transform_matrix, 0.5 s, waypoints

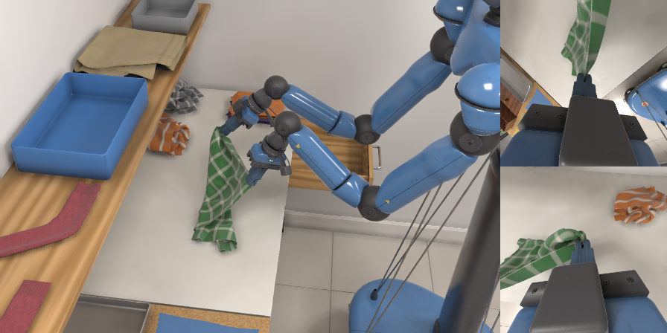R 724 -182 975, 70 10 -71, 24 -97 10, 2. L 610 40 960, 42 2 -91, -82 -42 -39, 2. Base. Camera 459 1408 2083, 9 -78 -62, -99 -13 2
right matrix: 0.678 0.237 0.695 0.724 0.238 -0.966 0.097 -0.182 0.695 0.100 -0.712 0.975; gripper: 0.002
left matrix: 0.388 -0.820 0.421 0.610 -0.907 -0.420 0.018 0.040 0.162 -0.389 -0.907 0.960; gripper: 0.002
base: 0.000 0.000 0.000

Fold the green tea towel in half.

right matrix: 0.671 0.010 0.742 0.693 -0.113 -0.987 0.115 -0.176 0.733 -0.161 -0.661 1.025; gripper: 0.000
left matrix: 0.276 -0.790 0.548 0.608 -0.946 -0.325 0.008 0.060 0.171 -0.520 -0.837 1.010; gripper: 0.000
